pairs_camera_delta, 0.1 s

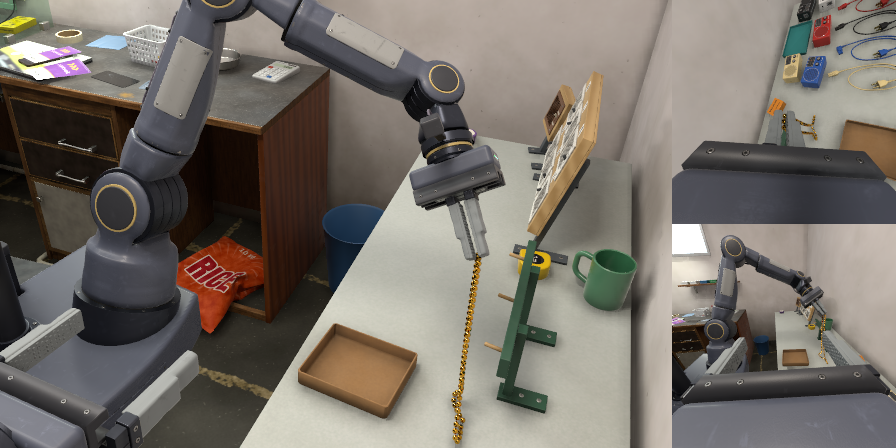R -172 100 524, 44 -43 79, 90 23 -37, 110. L 178 32 823, 20 94 -27, -87 30 40, 6. Camera 757, 3 -83 -55

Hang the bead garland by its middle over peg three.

R: position x=+0 y=+0 z=+0 | L: position x=+1 y=+46 z=+30 rotation rx=+1.6 ry=-0.7 rz=-0.7 grip=-6
